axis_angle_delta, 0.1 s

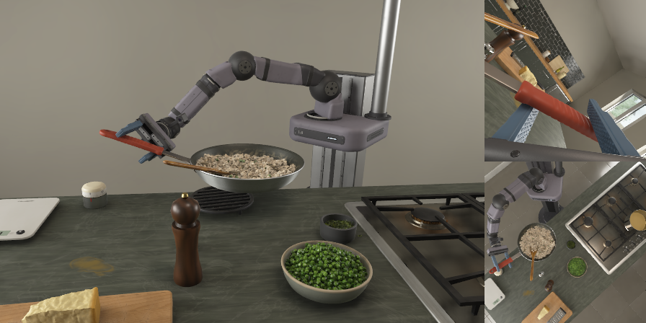R 715 -191 178, 87 49 8, 28 -61 74, 75. Camera 1297 633 475, -74 -59 -33, -63 78 1

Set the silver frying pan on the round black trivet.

position: 0.4 -5.1 -1.1; rotation: 0.71 0.57 -0.42 10.7; gripper: 3.6
